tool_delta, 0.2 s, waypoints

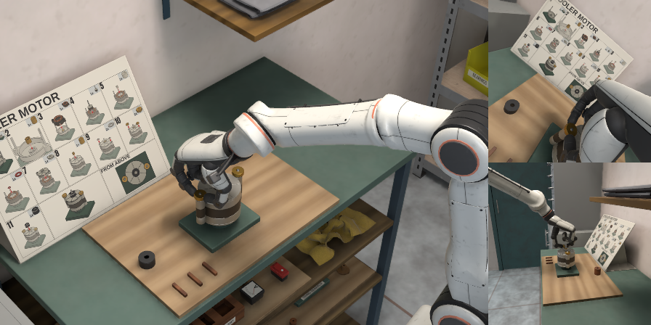R -71 1201 1217, -1 100 2, -76 -2 66, 8, tips 20 46 154, 26 85 156, 9 64 89, -14 61 80, -31 59 73. Camera 1325, 1 67 74, 100 -2 0

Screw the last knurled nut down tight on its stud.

R500501499500500502492t507512496i501490496m500500500r499500499l501500501
